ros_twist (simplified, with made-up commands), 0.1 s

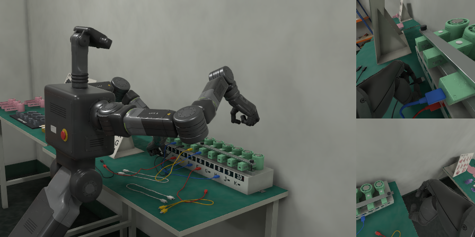R 472 -426 322, 14 26 -96, 65 -76 -11, 11, tips 18 28 107, 18 65 108, 7 44 74, -10 40 66, -21 40 60. L 517 156 26, 40 3 -92, 4 -100 -2, 4, tips 18 -33 106, 18 -59 108, 7 -45 63, -11 -43 56, -22 -42 51. Base. Camera -779 -1593 776, 60 76 -25, 78 -62 1

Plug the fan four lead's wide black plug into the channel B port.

right_twist: {linear: {x: 0.000, y: 0.000, z: 0.000}, angular: {x: 0.00, y: 0.00, z: 0.00}}
right_gripper: {position: 0.011}
right_thumb: {thumb_x: 0.000, thumb_y: 0.000, thumb_z: 0.000}
right_index: {index_x: 0.000, index_y: 0.000, index_z: 0.000}
right_middle: {middle_x: 0.000, middle_y: 0.000, middle_z: 0.000}
right_ring: {ring_x: 0.000, ring_y: 0.000, ring_z: 0.000}
right_little: {little_x: 0.000, little_y: 0.000, little_z: 0.000}
left_twist: {linear: {x: 0.000, y: 0.000, z: 0.000}, angular: {x: 0.00, y: 0.00, z: 0.00}}
left_gripper: {position: 0.001}
left_thumb: {thumb_x: 0.000, thumb_y: 0.000, thumb_z: 0.000}
left_index: {index_x: 0.000, index_y: 0.000, index_z: 0.000}
left_middle: {middle_x: 0.000, middle_y: 0.000, middle_z: 0.011}
left_ring: {ring_x: 0.002, ring_y: 0.001, ring_z: 0.013}
left_little: {little_x: -0.001, little_y: 0.010, little_z: 0.008}
cmd_vel: {linear: {x: 0.000, y: 0.000}, angular: {z: 0.00}}
